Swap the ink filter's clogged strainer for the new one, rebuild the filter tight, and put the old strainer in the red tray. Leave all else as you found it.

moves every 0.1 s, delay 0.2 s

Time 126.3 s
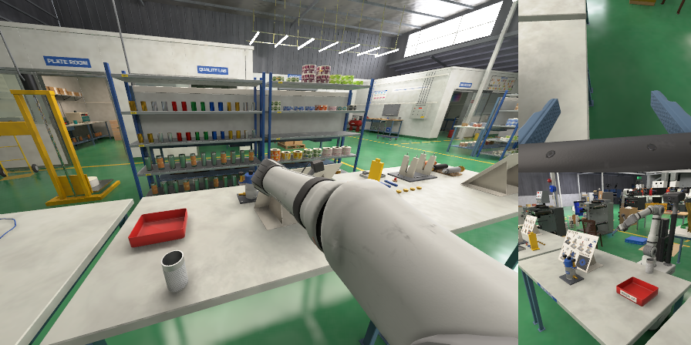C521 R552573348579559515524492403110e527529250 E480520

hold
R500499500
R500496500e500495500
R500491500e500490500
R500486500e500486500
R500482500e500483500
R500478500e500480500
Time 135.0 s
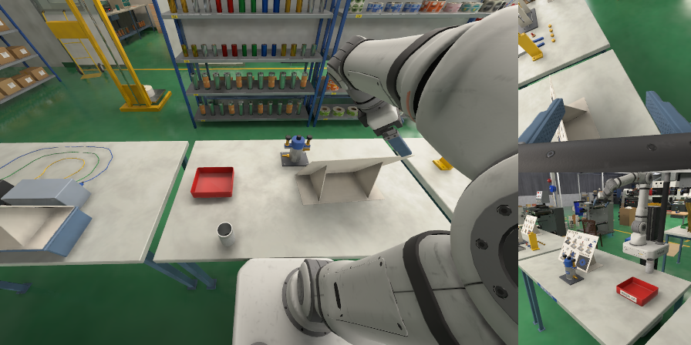C549 R585569339572568488457531415085e535515253 E500549

R481526542532533505464
R481526541532534505500
R481525540531535505500
R481525540529536505500
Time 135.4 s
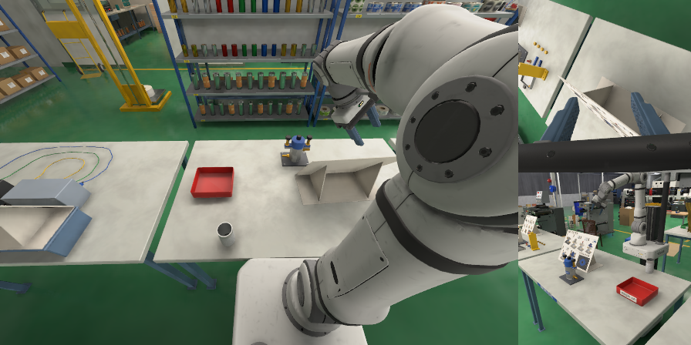C549 R578579355564576489427555460054e536515271 E500549

R481526541528537505500
R481526541527538506500
R481525540525539506500
R481525540524540506500
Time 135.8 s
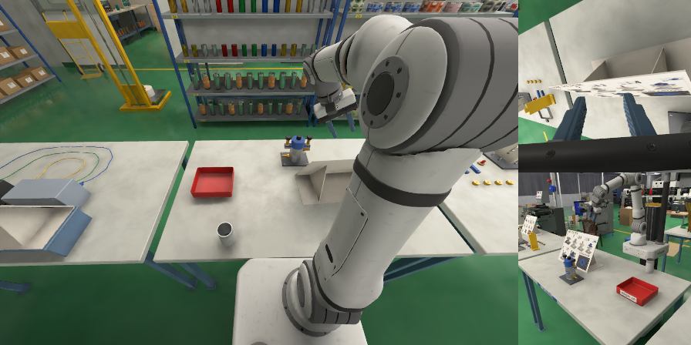C549 R569592375550586491421550535045e537518288 E500549

R480526541522540506500
R480526541521541506500
R481525540520542507500
R481525540518542507500
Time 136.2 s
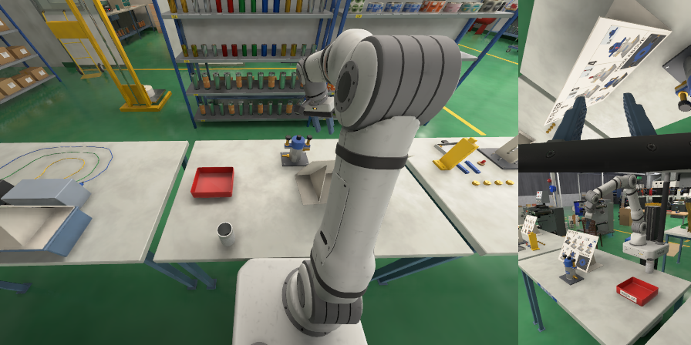C549 R561601390540591492450529582045e536524305 E500549

R481525540517543507500
R481526541515543507500
R481526540514544508500
R481526540512544508500
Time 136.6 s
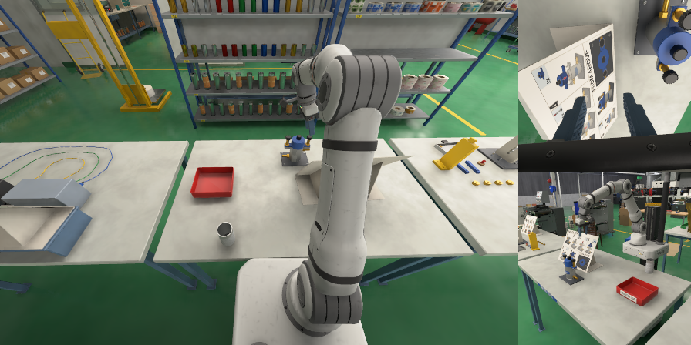C549 R553612408526596495509503600045e537534321 E500549

R481525540510545508500
R481526540509545508500
R482527539507545508500
R483526536506543508500
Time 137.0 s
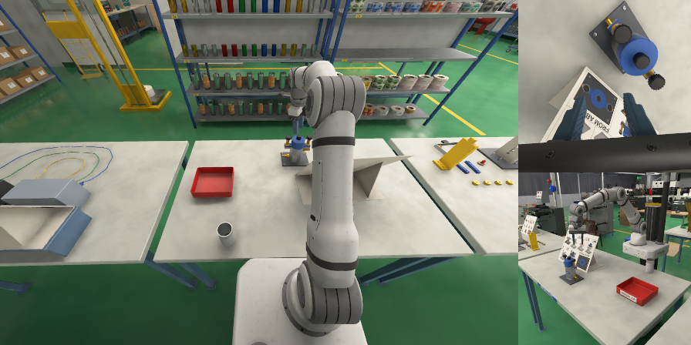C549 R544625427511599497575494566045e537547336 E500549

R486523529504535507500
R490518520503526506500
R495509510502514503500
hold
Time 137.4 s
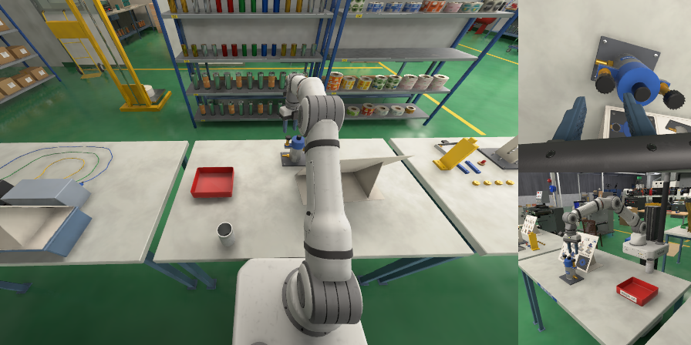C549 R539635438501600499597500525045e537561346 E500549

hold
hold
R501500500500500501500
hold
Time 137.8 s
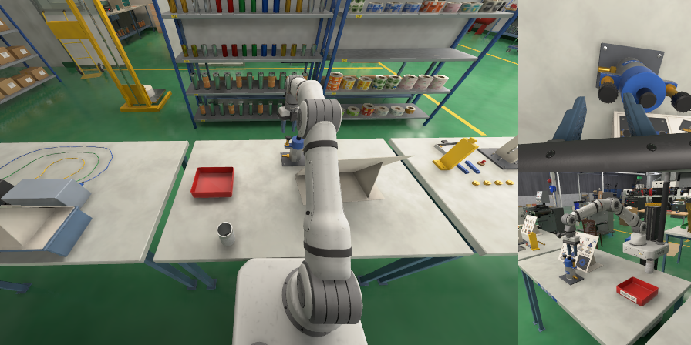C549 R539635438500600500597500523045e537561347 E500549

R501502499
R502506498
R504510497
R504513497500501500500
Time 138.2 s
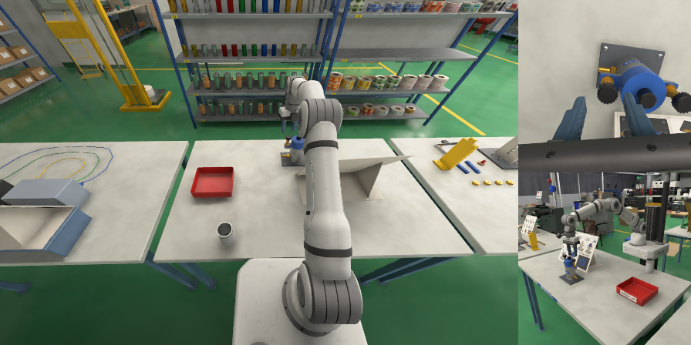C549 R539636438500600500597500523045e537561347 E500549

R503515498
R502516499
R501514499
R500509500
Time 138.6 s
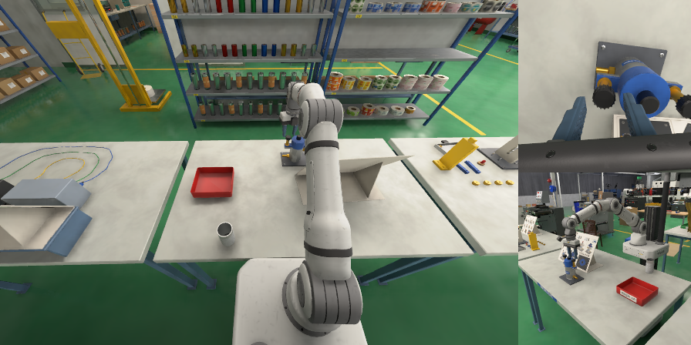C549 R540642437500600500597500523045e538562347 E500549

R500505500
hold
hold
R500499499500500500460
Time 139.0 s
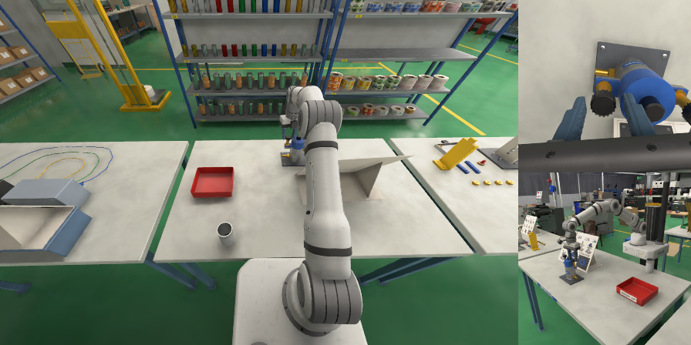C549 R541645437500600500597500523045e538563348 E500549

R500499499500500500460
R500500500500500500460
R500500500500500500465
hold
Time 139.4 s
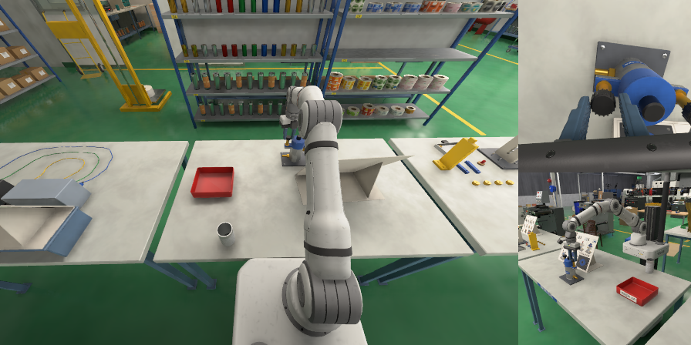C549 R540645437500600500597500523028e538563348 E500549

hold
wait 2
R501500501500477500500
R501500501501454500500
R501500501501445500500
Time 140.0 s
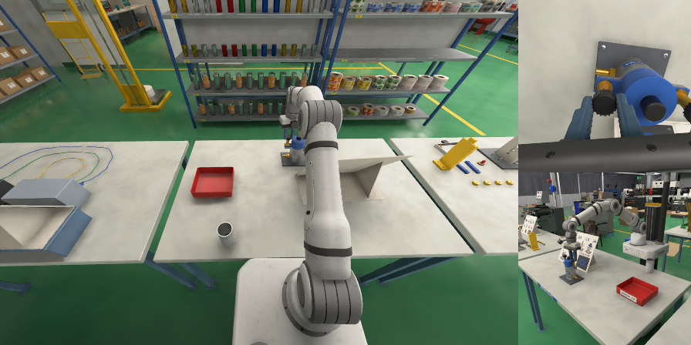C549 R540645437500600500594500534027e538563348 E500549

R501500500501444500500
R501500500501444500500
R501500500501444500500
R501500500501444500500
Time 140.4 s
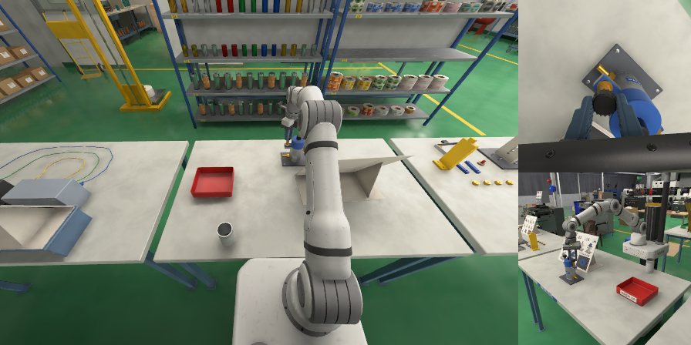C549 R540645437500600500548500588027e538563348 E500549

R501500500501444499500
R501500500501444499500
R501500500501445500500
R501500499501445500500
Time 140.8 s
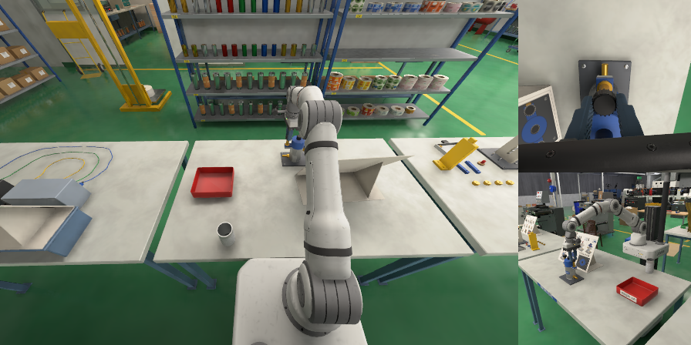C549 R540645437500600500458500591027e538563348 E500549

R501500499501444500500
R501500499501444500500
R501500499500444500500
R501500499500444500500
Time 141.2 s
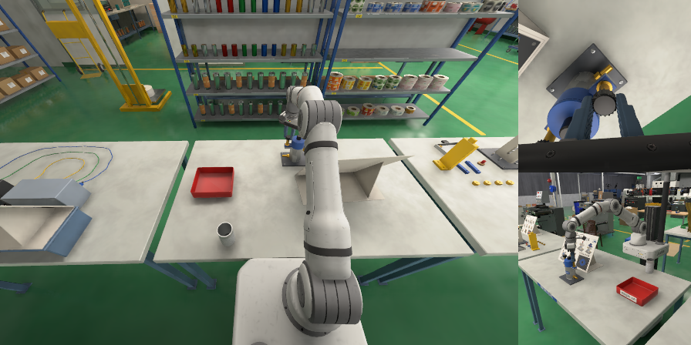C549 R540645437500600500409500541027e538563348 E500549

R501500499500445500500
R502500499500445500500
R502500499501444500500
R502500499501444500500
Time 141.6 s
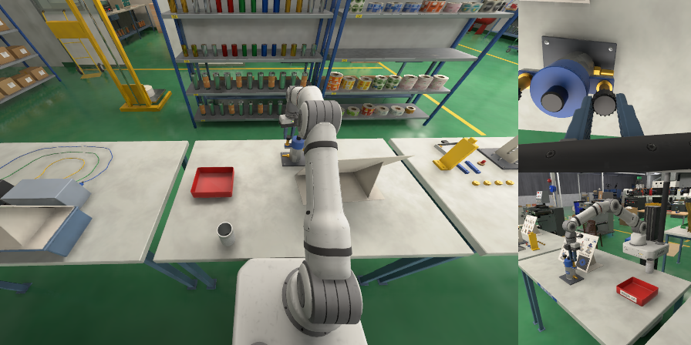C549 R540645438500600500412500452027e538563348 E500549

R502500499500444500500
R502500499500444500500
R502500499500445500500
R502500500501445500500
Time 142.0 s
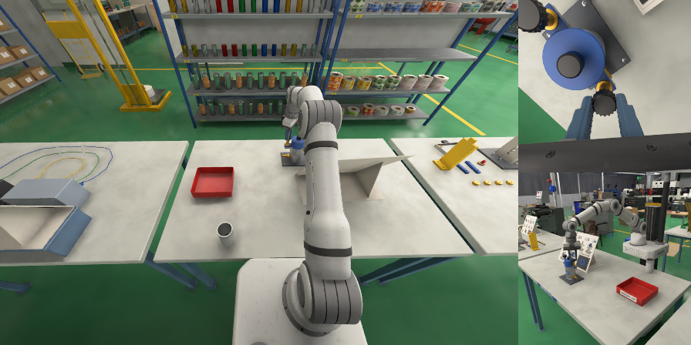C549 R540645437500600500467500406027e538563348 E500549

R502500500501444500500
R502500500501444500500
R502500500501444500500
R502500500501445500500
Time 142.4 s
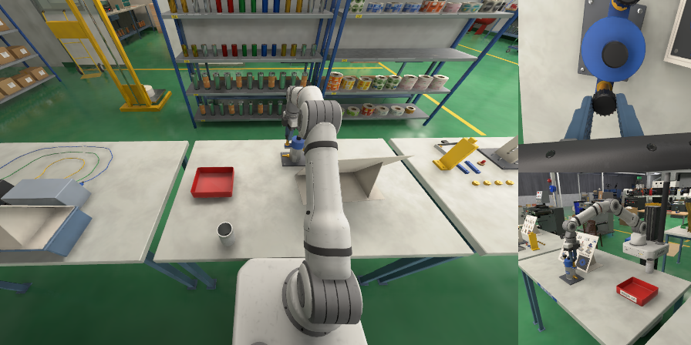C549 R540645437500600499547500412027e538563348 E500549

R502500500501448500500
R502500501501467500500
R502500501501488500500
hold
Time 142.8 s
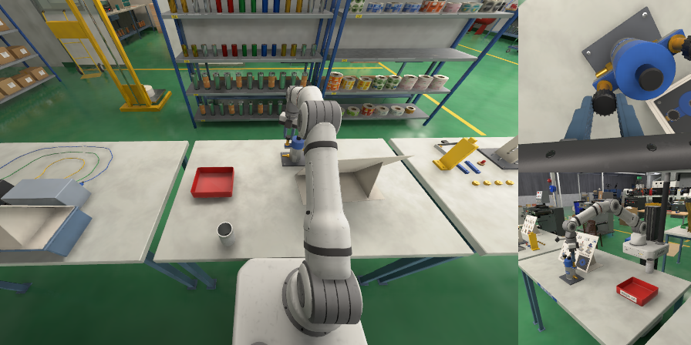C549 R540645437500600499595499469027e538563348 E500549

hold
R502500501501523500514
R502500501501546500509
R502500501501556500500
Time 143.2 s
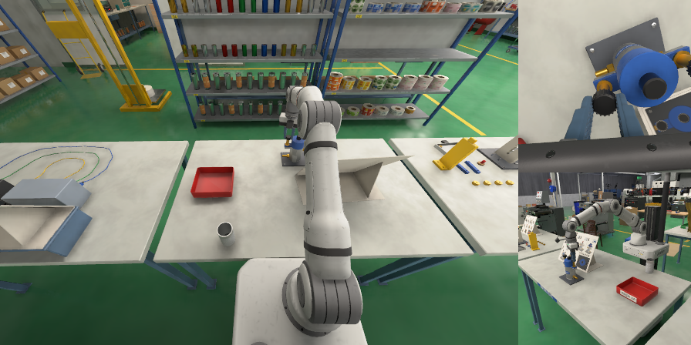C549 R540645437500600499595499470027e538563348 E500549

R501500500501557500500
R499499499500556500500
R499499500500556500500
R500500500500556500500
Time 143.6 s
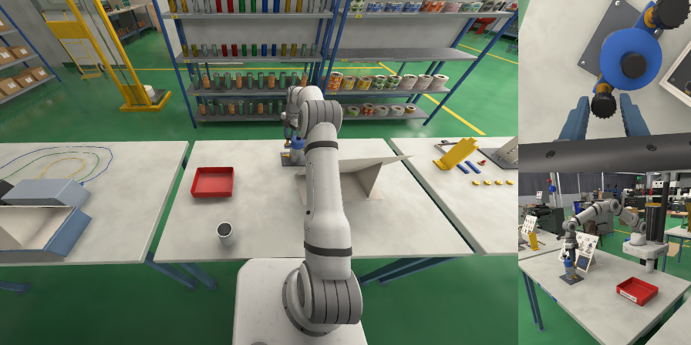C549 R540645437500600500544500410036e538563347 E500549

R500500500499556500500
R500500500499555500500
R500500500500555500500
R500500500500556500500
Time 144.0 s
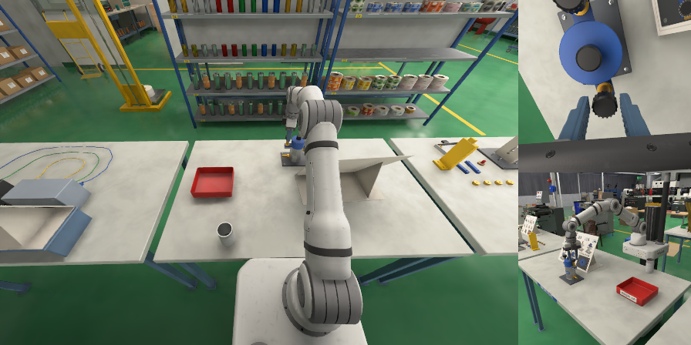C549 R540645437500600500454500411036e538563348 E500549

R500499499500556500500
R500500499500556500500
R500500500500555500500
R500499500500555501500
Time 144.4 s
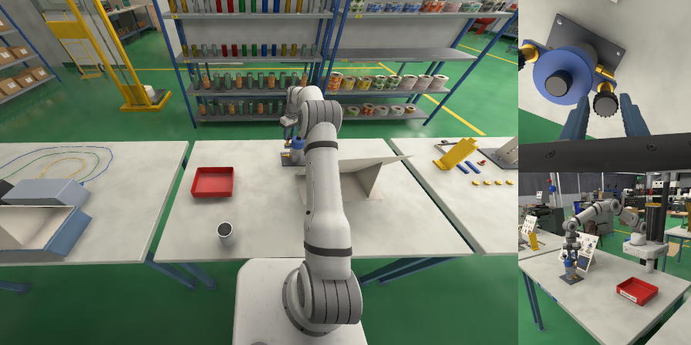C549 R540645437500600500403500474036e538562347 E500549

R500500500499556501500
R500500500499556500500
R500500500500555500500
R500499500500555500500
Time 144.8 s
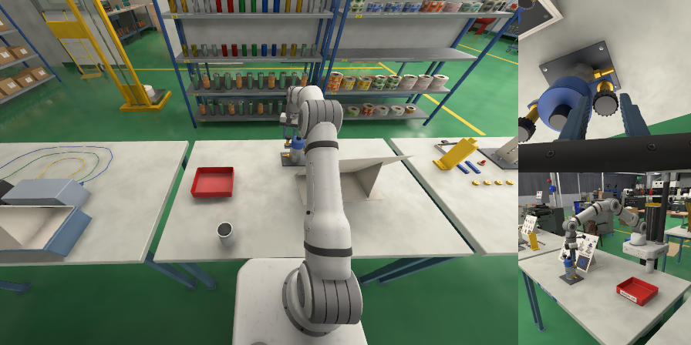C549 R540645437500600500415500553036e538563348 E500549

R500499499500556500500
R500500500500556500500
R500500500500556500500
R500500499500555500500
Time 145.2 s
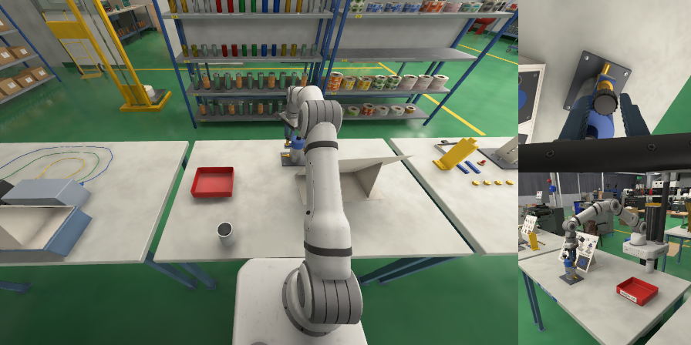C549 R540645437500600500482500598036e538563347 E500549

R500500499500555500500
R500499500500556500500
R500499500500556501500
R500500500500555501500
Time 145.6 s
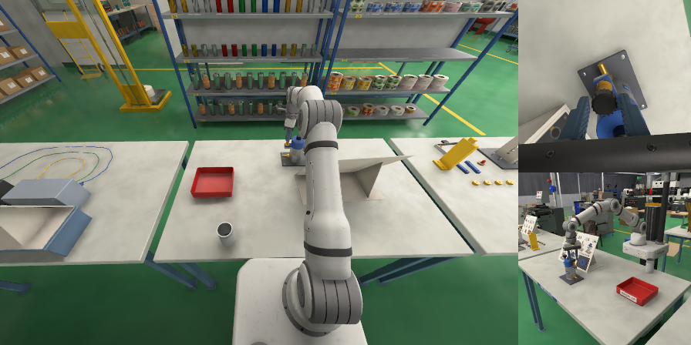C549 R540645437500600500551500586036e538563348 E500549

R500500500499548500464
R500500500500510500500
R500500500500469500500
R501499499500448500500
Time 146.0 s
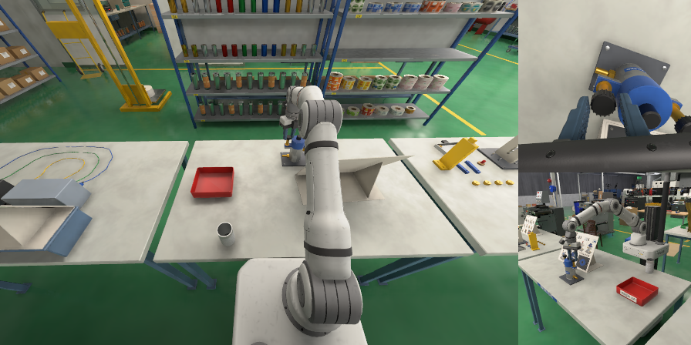C549 R540645437500600500593500537032e538563348 E500549

R502499499501444500500
R502499499501444500500
R502499500501444499500
R502499500501443499500
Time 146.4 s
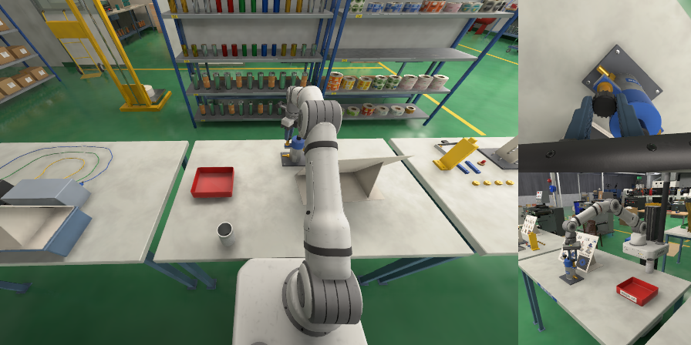C549 R540645437499600500540500592028e538563347 E500549

R502499500501443499500
R502499500501444499500
R502499500501444500500
R502499500501444500500
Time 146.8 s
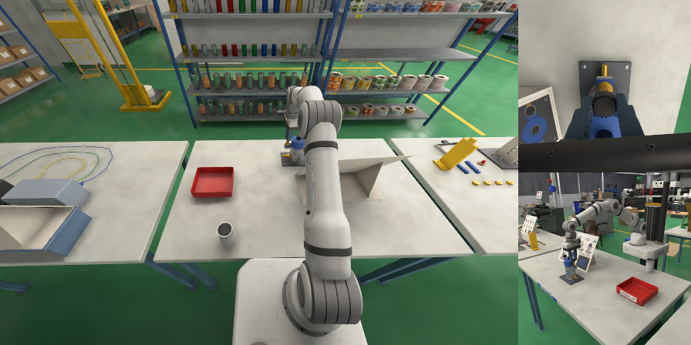C549 R540645437500600499459500591028e538563348 E500549

R502499500501444500500
R502499500501444500500
R502499500501444500500
R502499500501444500500
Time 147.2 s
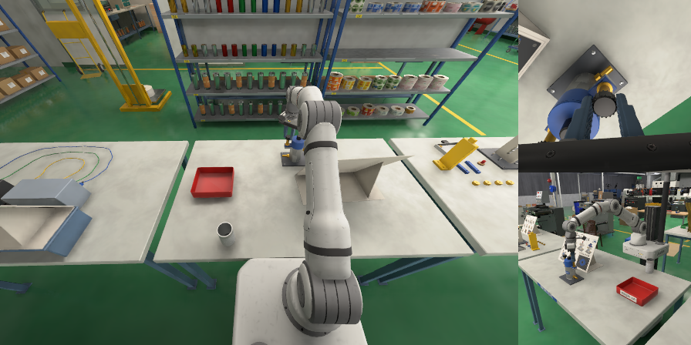C549 R540645437500600499405501532028e538563348 E500549

R502499500501444501500
R501499500501443501500
R501499500501443501500
R501499500501444501500
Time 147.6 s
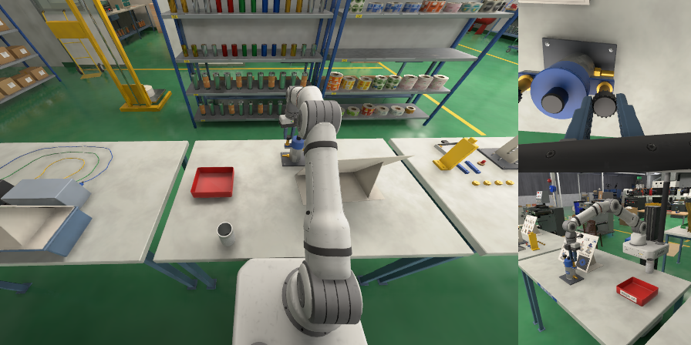C549 R540645437500600500412500452028e538563348 E500549

R501499500500444500500
R501499500500444500500
R501499500500444500500
R501499500501445500500
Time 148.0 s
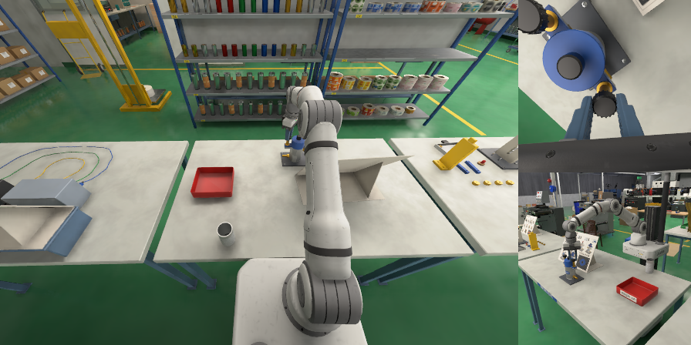C549 R540645437500600500477500403028e538563348 E500549

R501499500501445500500
R501499500501444500500
R501499500501444500500
R501499500501444500500
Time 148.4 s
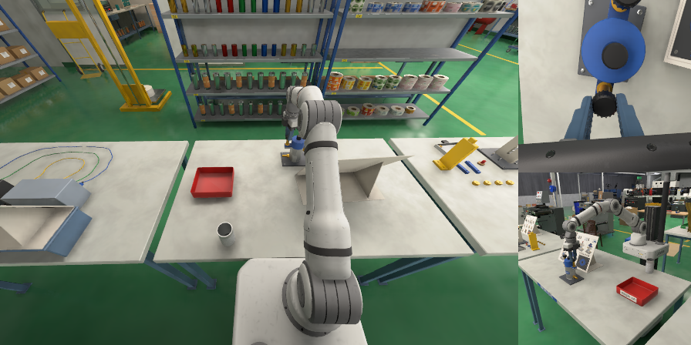C549 R540645437500600500555500417028e538563348 E500549

R501499500501448500500
R501499499501467500500
hold
hold
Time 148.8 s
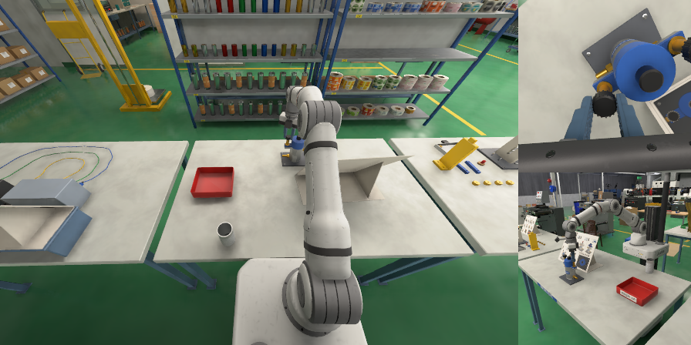C549 R540645437501600500596499471028e538563348 E500549

hold
R501499499500523501515
R501499499500546501508
R501499500500556500500
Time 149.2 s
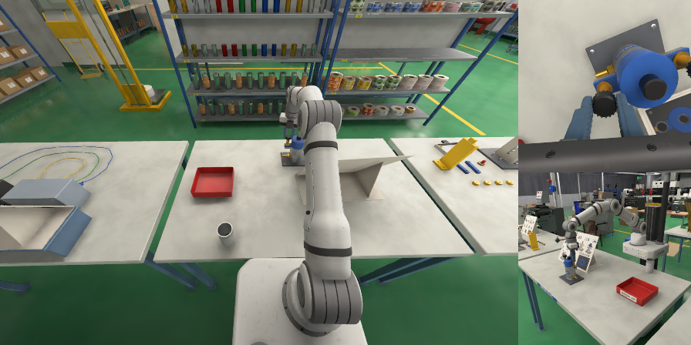C549 R540645437500600500592500461029e538563348 E500549

R500499500500556500500
R500500500500556500500
R500500499500556500500
R500500500500555500500
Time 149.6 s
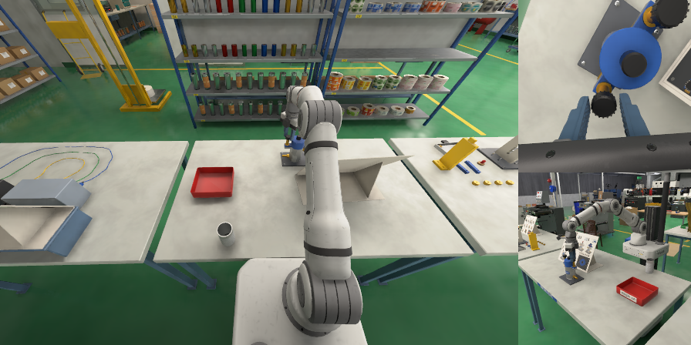C549 R540644437500600500544500410036e538563347 E500549

R499500500500555500500
R500500500499556500500
R500499499499556501500
R500500500500555500500
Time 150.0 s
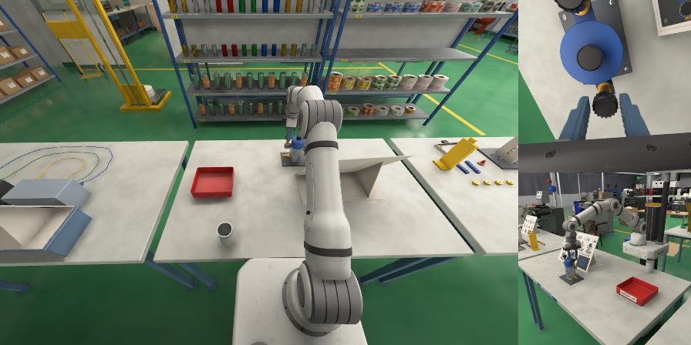C549 R540645437500600500454500411036e538563348 E500549

R500499500500555500500
R500500500500556500500
R501500500500556500500
R500500499499556500500
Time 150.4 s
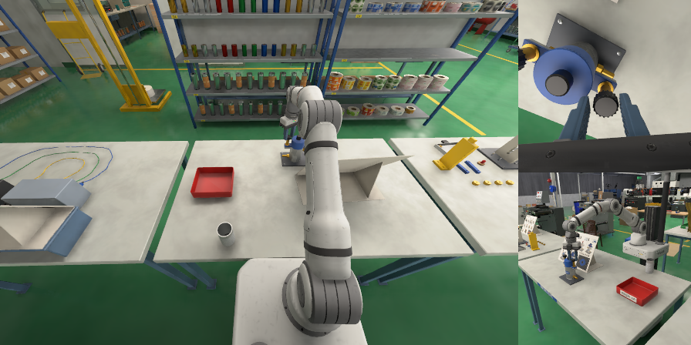C549 R540644437500600500404500474036e538563348 E500549

R500499499499555501500
R500500500500555500500
R500500500500556500500
R499500500500556500500
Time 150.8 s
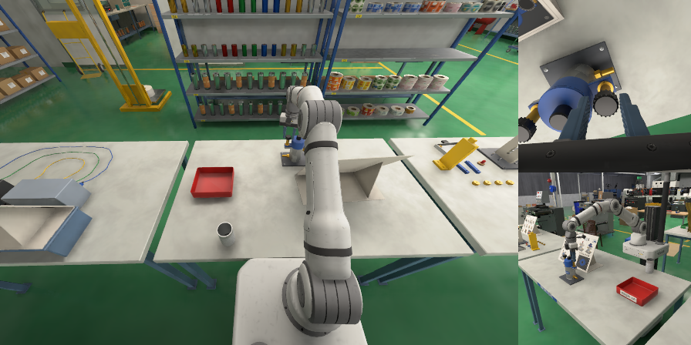C549 R541645437500600500415500553036e538563348 E500549

R500499500500555500500
R500499500500555500500
R500499499500556500500
R500500499500556500500
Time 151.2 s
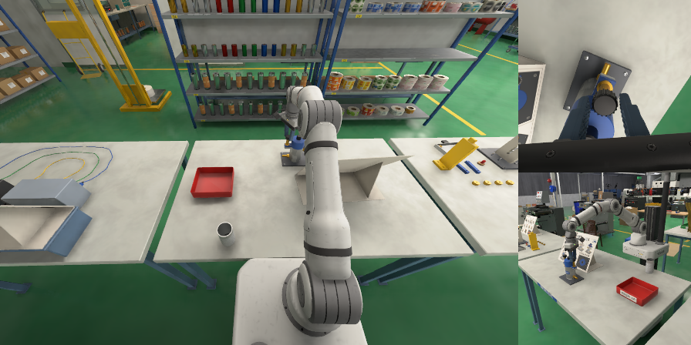C549 R540644437500600500481500598036e538563348 E500549

R500500500500556500500
R500500500500555500500
R500500500500555500500
R500499500500556501500
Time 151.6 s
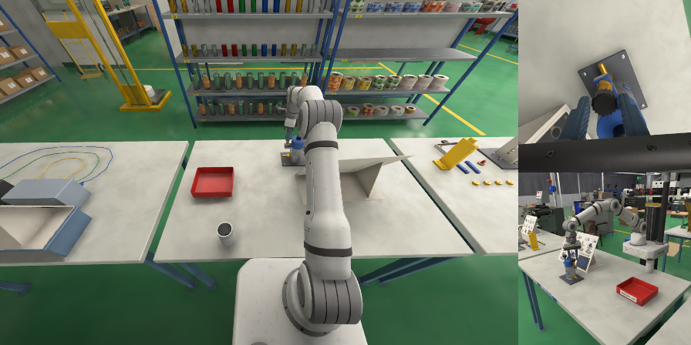C549 R540645437500600500551500586036e538563348 E500549

R500499500500548501465
R501500500500510500500
R500500500500469499500
R501500500500448499500
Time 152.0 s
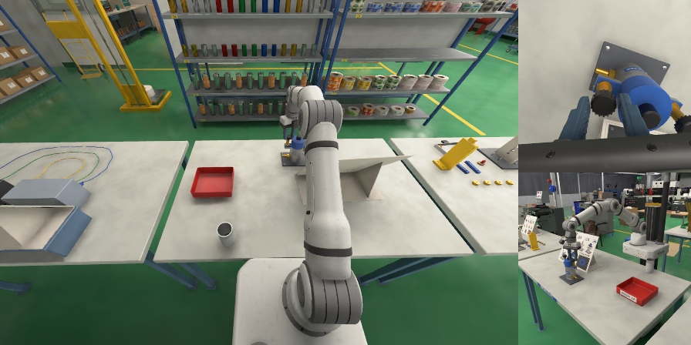C549 R540644437500600500595500533033e538563348 E500549

R502500500500444500500
R501500500501444500500
R501500500501443500500
R501500500500443500500
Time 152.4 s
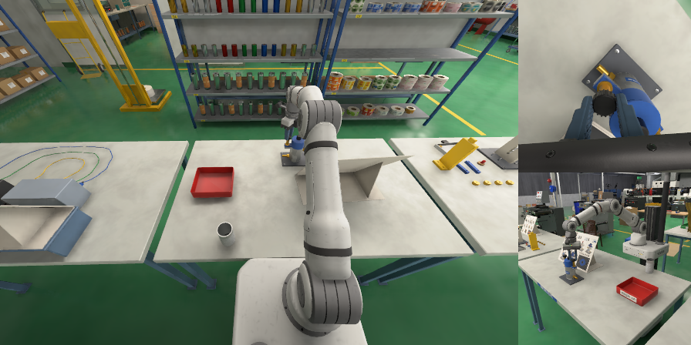C549 R540644437500600500540500592027e538563348 E500549

R501500500500444500500
R501500500501445500500
R501500500501444500500
R501500500501444500500
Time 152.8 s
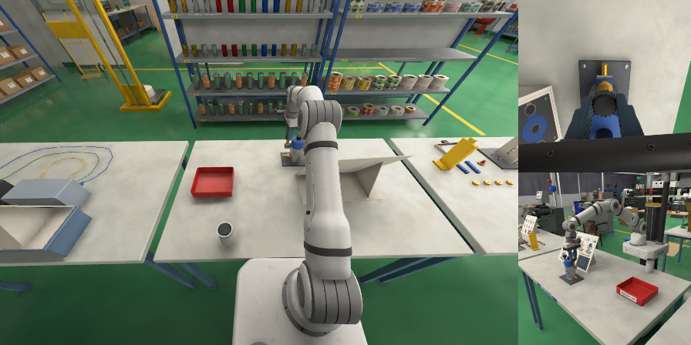C549 R540644437500600500459500591027e538563348 E500549

R501500500501445500500
R501500500501445500500
R501500500501444500500
R501500500500444500500
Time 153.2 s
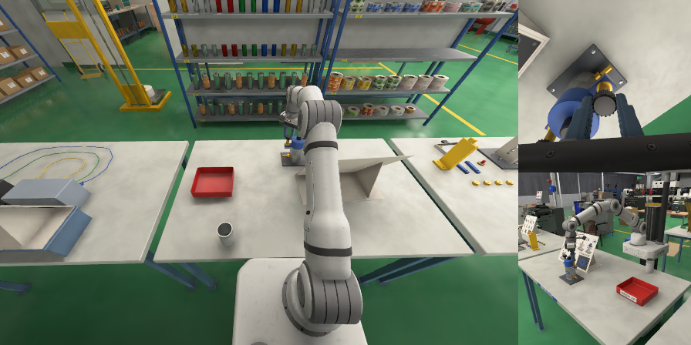C549 R540644437500600500405500532027e538563348 E500549

R502500500500444500500
R502500500500444500500
R502500500500444500500
R502500500501445500500
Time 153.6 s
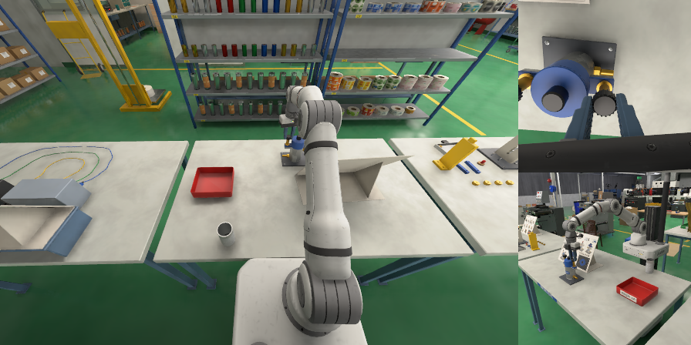C549 R540644437500600500408500460027e538563348 E500549

R502500500501445500500
R502500500501444500500
R502500500501444499500
R502500500501444499500
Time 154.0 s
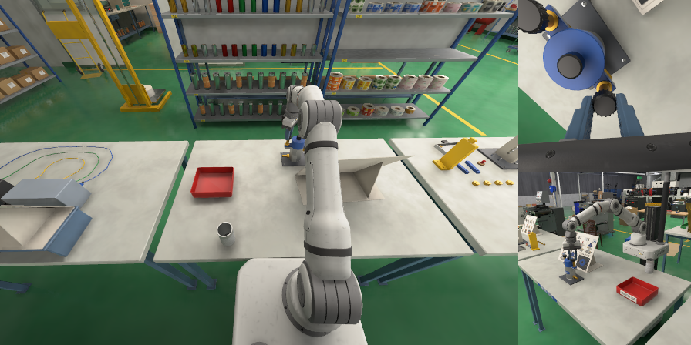C549 R540644437499600500466500406027e538563348 E500549

R502500500501444500500
R502500500501445500500
R502500500501445500500
R502500500501444500500
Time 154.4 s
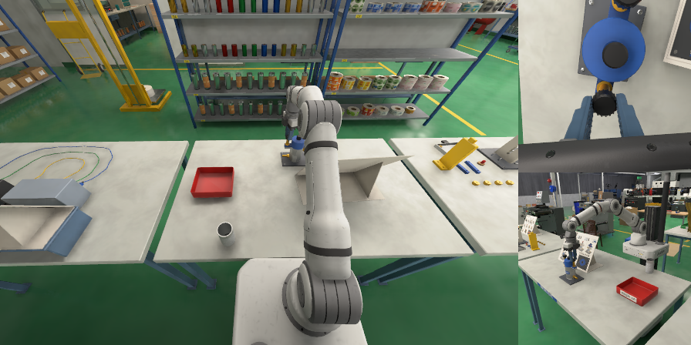C549 R540644437500600499555500417027e538563348 E500549

R502500500501448500500
R502500500501467500500
hold
hold
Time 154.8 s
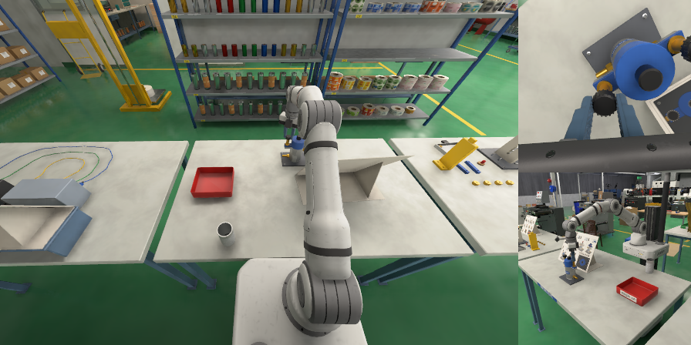C549 R540644437500600500596500471027e538563348 E500549

hold
R502500500500523500515
R502500500500546500509
R502500500500556500500
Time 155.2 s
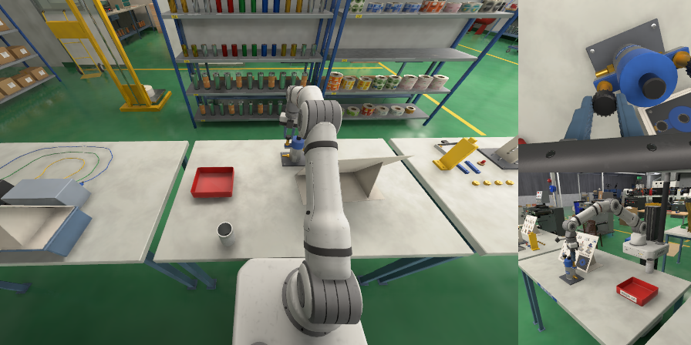C549 R540644437500600500592500461027e538563348 E500549

R500500500500557500500
R499500500500556500500
R499500500500555500500
R500499500500556500500
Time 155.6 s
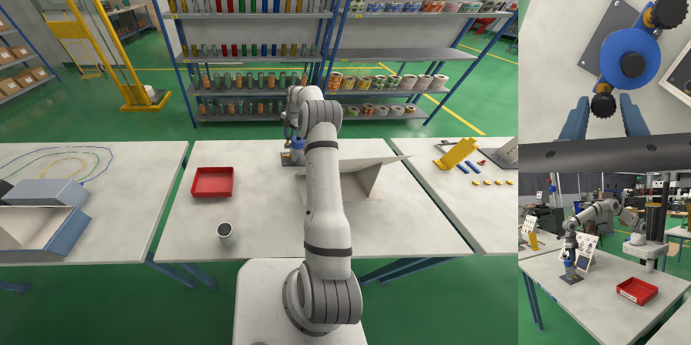C549 R540644437500600500534500406036e538563348 E500549

R500499499500556500500
R500500499500555500500
R500500500499555500500
R500500500499556501500
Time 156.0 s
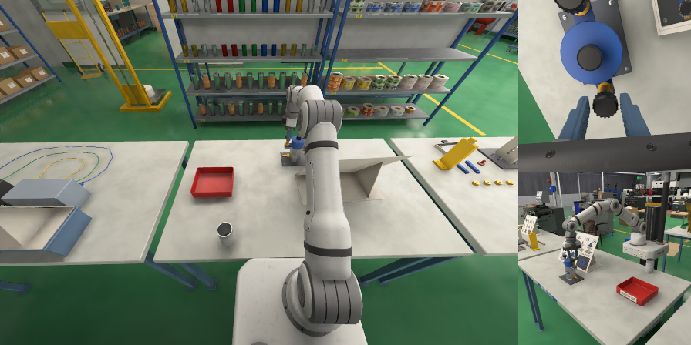C549 R540644437500600500454501411036e538562347 E500549

R500500500500556500500
R500499499500556500500
R500499499500555500500
R500500500500555500500
